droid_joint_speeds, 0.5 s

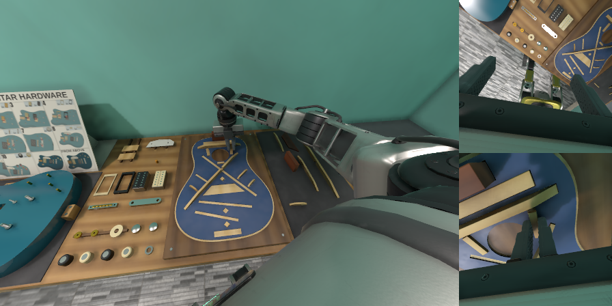R joints 58 38 -59 74 -117 99 62, 501 -285 43, -10 -7 -99, -54 -84 12, 10. L joints 148 15 -132 58 146 -105 30, 458 159 497, 0 0 -100, 0 -100 0, 110. Torso joints 420. Base. Head -31 46. Camera 109 -41 492, 59 -35 -72, -51 -86 0

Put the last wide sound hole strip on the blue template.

[-0.10, 0.10, 0.06, 0.13, 0.01, -0.19, -0.01, 1.00, 0.00, 0.00, 0.00, -0.01, 0.00, 0.00, 0.00, 0.00, 0.000, 0.000, 0.000, 0.000, 0.00, 0.00]
